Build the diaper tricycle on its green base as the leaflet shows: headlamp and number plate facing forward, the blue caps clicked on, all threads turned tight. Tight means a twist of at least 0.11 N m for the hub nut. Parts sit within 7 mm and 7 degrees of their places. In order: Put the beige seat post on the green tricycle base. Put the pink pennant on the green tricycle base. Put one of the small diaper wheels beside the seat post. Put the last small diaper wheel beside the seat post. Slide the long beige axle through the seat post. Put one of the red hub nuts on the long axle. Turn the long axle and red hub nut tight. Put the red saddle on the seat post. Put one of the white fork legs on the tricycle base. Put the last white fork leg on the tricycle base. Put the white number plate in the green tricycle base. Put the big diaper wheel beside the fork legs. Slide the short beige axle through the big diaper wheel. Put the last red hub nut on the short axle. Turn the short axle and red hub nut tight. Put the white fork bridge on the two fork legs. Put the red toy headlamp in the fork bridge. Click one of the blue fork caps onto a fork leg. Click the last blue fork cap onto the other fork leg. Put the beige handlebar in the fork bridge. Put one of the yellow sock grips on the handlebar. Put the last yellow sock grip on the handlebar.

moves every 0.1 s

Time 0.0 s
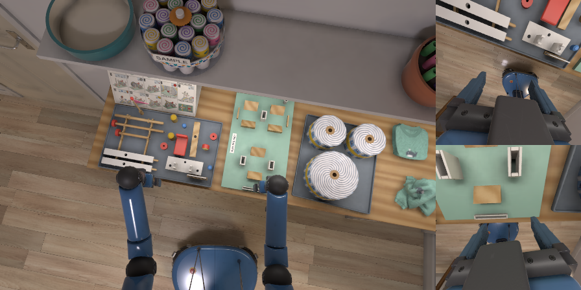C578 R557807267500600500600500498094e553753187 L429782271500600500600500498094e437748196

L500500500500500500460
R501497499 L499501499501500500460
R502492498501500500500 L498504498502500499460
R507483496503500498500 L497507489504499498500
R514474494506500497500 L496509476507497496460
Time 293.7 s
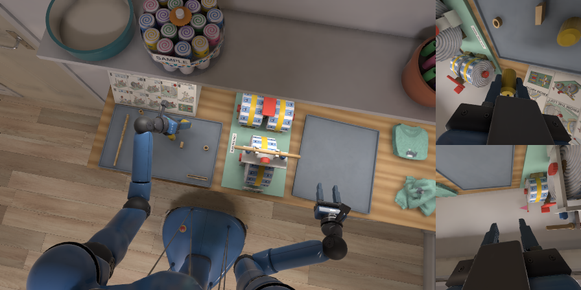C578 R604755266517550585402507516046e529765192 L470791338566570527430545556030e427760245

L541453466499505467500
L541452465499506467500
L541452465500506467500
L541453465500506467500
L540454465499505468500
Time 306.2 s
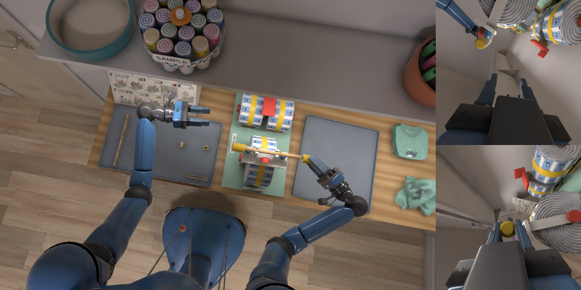C578 R588750293435504576499600494031e557760209 L495744331600507495503534594047e429755256

hold
hold
hold
hold
R498499501499499500500
R496499503
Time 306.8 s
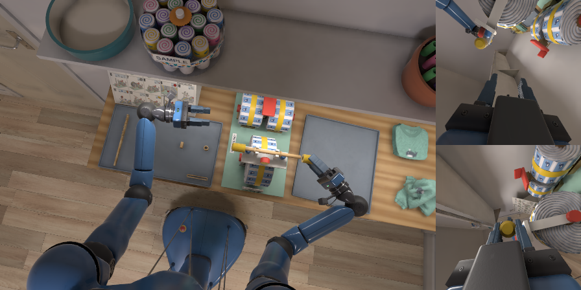C578 R588750293435504576499600493031e558760209 L495744331600507495503534594047e429755256

R495500503
R493500502
R489499502
R486499502
R483500502
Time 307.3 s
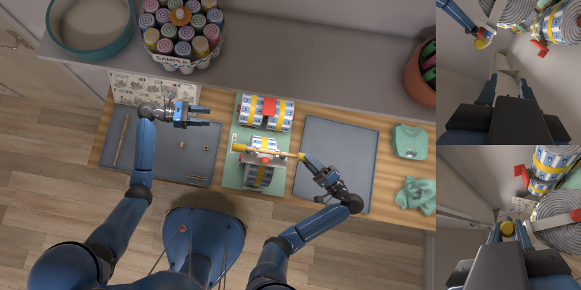C578 R584750294434505575499600493031e554761208 L495744331600507495503534594047e429755256

R482500502
R484499502
R488500502
R492500501
R496500500
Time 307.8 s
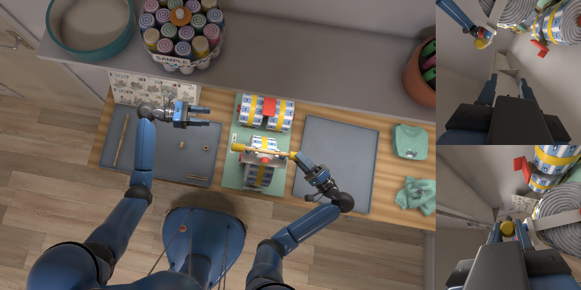C578 R575750296434505575499600493031e549763206 L495744331600507495503534594047e429755256

hold
hold
hold
R499500500500500500517
hold
hold
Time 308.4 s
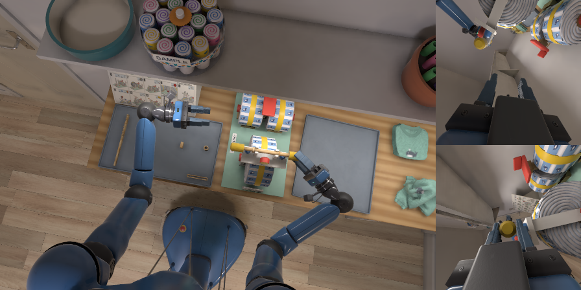C578 R575750296434505575499600493042e549763206 L495744331600507495503534594047e429755256

hold
hold
hold
R505499495
R512498486
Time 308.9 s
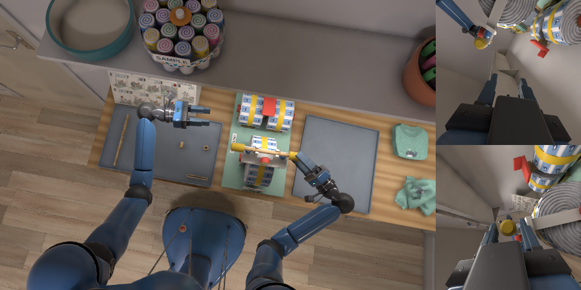C578 R576750294434505575499600493048e549763206 L495744331600507495503534594047e429755256

R517498480
R519498478
R519499478
R518499479
R514499484
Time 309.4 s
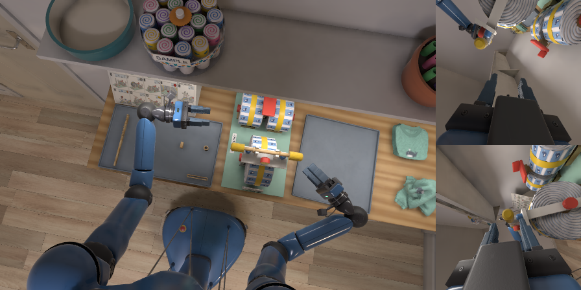C578 R586749282435504576499600493048e553762204 L495744331600507495503534594047e429755256

R506499493
hold
R499499500
hold
hold
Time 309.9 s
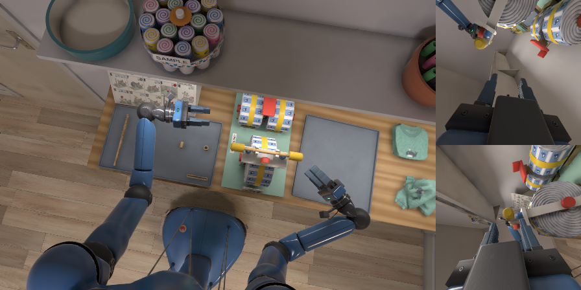C578 R587749281434505575499600493048e554762204 L495744331600507495503534594047e429755256

hold
hold
R500500500
hold
hold
